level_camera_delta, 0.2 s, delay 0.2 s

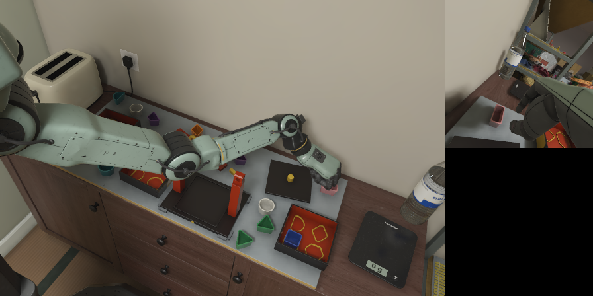R 396 897 726, 24 97 4, 83 -18 -52, 9, tips 20 36 149, 21 76 150, 8 52 89, -13 49 79. Base. Camera 1798, 5 72 69, 100 -7 0

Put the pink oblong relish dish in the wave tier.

R512506524502499495501t500500499i500500500m500500500r500500499 B500500500
